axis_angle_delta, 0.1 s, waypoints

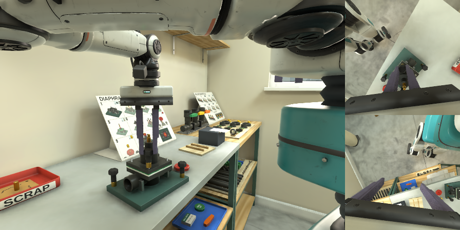R 322 -280 1150, 0 0 -100, 0 100 0, 128. L 380 269 955, 0 -1 -100, 40 92 -1, 24. Base. Camera -71 461 1113, 85 -51 -13, -51 -86 0

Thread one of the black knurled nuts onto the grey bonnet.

right position: 0.0 0.0 0.0
left position: -0.1 0.1 -0.1; rotation: 0.00 0.00 -1.00 42.9; gripper: 1.6
base: 0.0 0.0 0.0
